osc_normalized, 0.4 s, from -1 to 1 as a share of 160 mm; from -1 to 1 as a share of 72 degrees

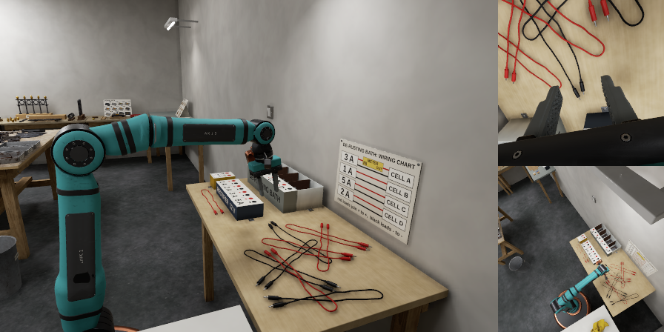R 697 -47 217, 18 -5 -98, -96 21 -18, 48. Camera 76 -890 619, 51 81 -28, 85 -53 1

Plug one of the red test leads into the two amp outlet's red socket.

[0.321, -0.606, -0.235, -0.129, -0.012, 0.397, 0.42]
